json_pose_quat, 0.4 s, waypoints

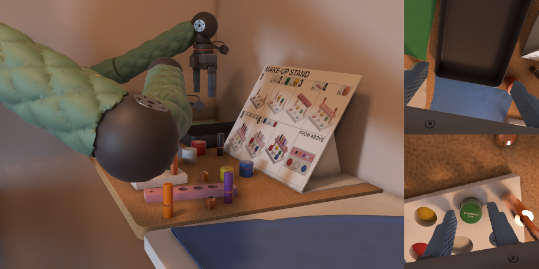R 623 -142 51, 0 0 -100, 0 -100 0, 42. L 860 174 174, 0 0 -100, 0 -100 0, 110. Base. Camera 282 -1177 354, 38 90 -22, 92 -39 0
{"right": {"position": [0.623, -0.142, 0.051], "rotation": [0.000, -1.000, 0.001, 0.001], "gripper": 0.042}, "left": {"position": [0.860, 0.174, 0.174], "rotation": [0.001, -1.000, 0.000, 0.001], "gripper": 0.110}, "base": [0.000, 0.000, 0.000]}

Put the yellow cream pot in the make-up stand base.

{"right": {"position": [0.655, -0.146, 0.094], "rotation": [0.001, -1.000, 0.000, 0.001], "gripper": 0.045}, "left": {"position": [0.859, 0.174, 0.174]}}
